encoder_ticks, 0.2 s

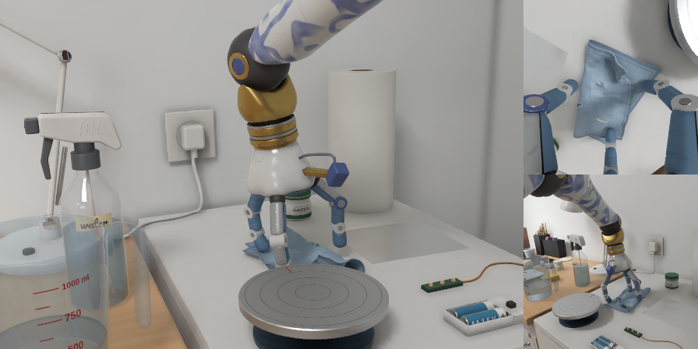R joints -19 66 3 54 -14 64 -59, 645 171 21, 1 -17 -98, 8 98 -17, 104, tips 0 -60 147, 51 29 146, -52 30 147. Torso joints 470. Camera -17 459 308, 91 -33 -25, -35 -94 -3
1834,2797,2085,2657,1890,2781,1381,104,0,-60,147,51,29,146,-52,30,147,470

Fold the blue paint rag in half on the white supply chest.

1832,2804,2080,2650,1886,2779,1385,112,0,-63,147,57,34,147,-55,31,147,470
